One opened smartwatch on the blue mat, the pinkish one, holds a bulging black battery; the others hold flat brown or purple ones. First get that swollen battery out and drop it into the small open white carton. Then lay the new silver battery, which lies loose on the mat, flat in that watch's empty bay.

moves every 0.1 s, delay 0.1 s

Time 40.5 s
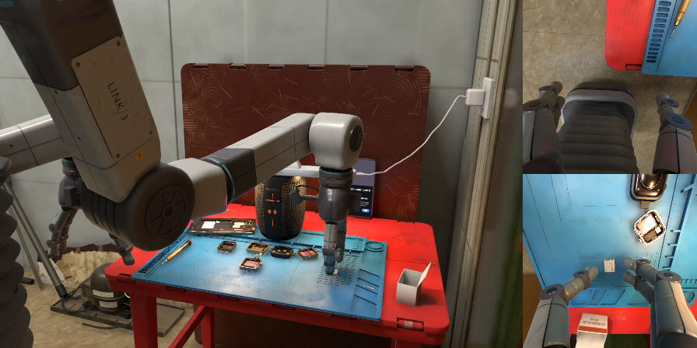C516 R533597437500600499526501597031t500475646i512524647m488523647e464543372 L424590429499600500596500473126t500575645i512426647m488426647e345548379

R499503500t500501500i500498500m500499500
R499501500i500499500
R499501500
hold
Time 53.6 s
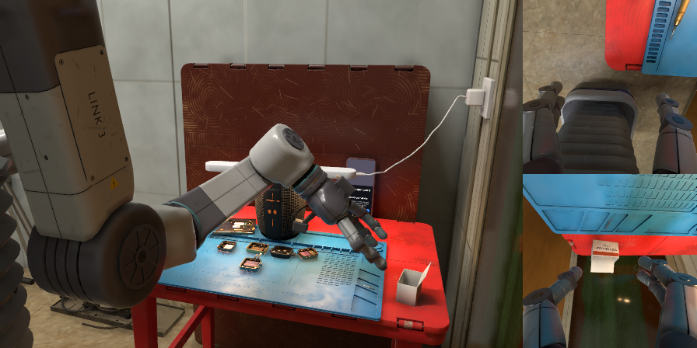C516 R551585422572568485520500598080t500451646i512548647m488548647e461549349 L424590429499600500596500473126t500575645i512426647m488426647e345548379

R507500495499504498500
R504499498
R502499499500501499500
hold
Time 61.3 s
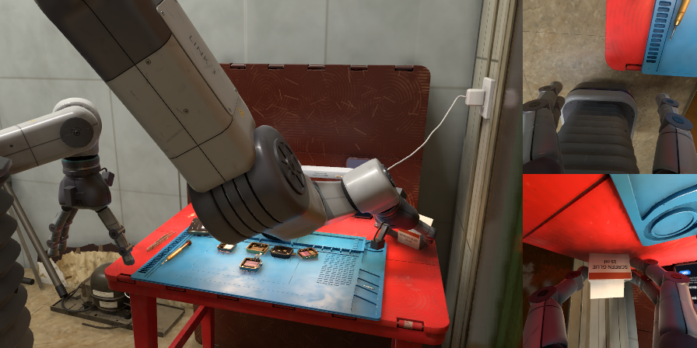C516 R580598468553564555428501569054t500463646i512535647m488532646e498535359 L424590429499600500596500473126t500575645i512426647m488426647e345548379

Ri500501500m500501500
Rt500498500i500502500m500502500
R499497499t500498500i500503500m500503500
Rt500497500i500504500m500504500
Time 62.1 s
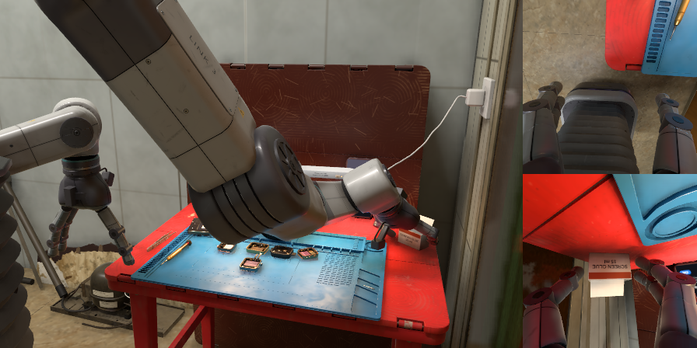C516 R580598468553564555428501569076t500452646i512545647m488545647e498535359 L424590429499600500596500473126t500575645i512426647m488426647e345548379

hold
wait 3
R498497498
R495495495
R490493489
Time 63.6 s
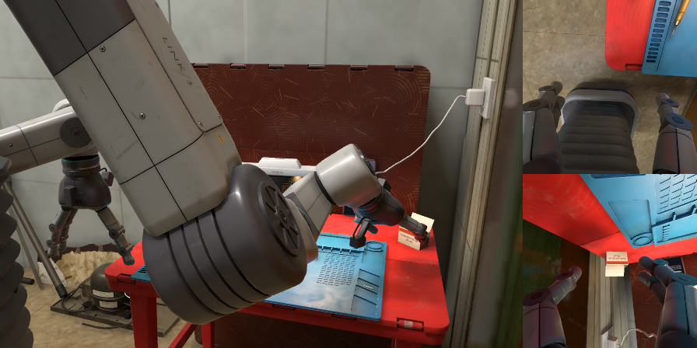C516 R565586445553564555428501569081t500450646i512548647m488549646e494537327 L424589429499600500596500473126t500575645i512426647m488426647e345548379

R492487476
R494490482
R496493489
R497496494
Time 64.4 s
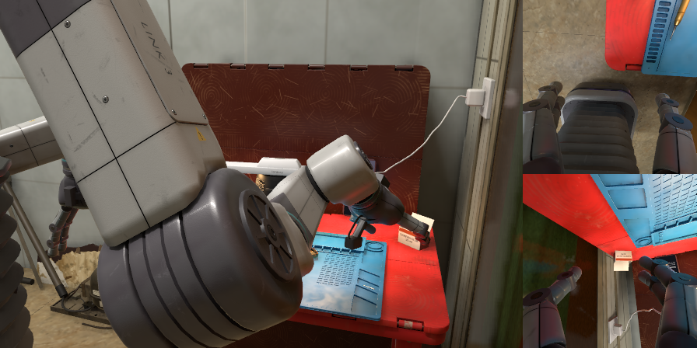C516 R561580433553564555428501569081t500450646i512548647m488549646e492534313 L424590429499600500596500473126t500575645i512426647m488426647e345548379

hold
hold
hold
hold
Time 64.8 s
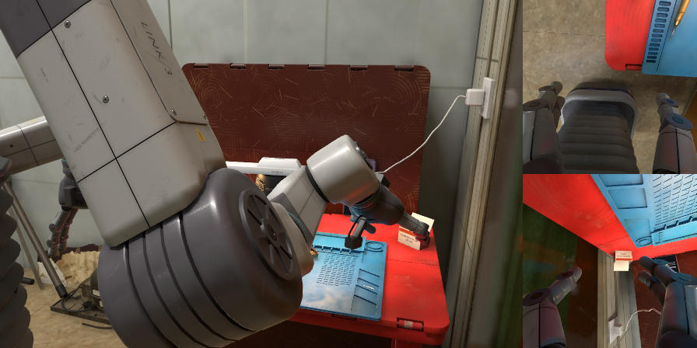C516 R561580433554564555428501569081t500450646i512548647m488549646e492534313 L424590429499600500596500473126t500575645i512426647m488426647e345548379

hold
hold
hold
hold
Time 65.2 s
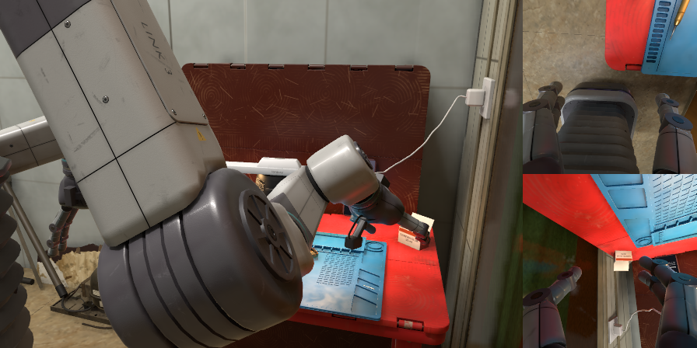C516 R561580433554564555428501569081t500450646i512548647m488549646e492534313 L424590429499600500596500473126t500575645i512426647m488426647e345548379

done
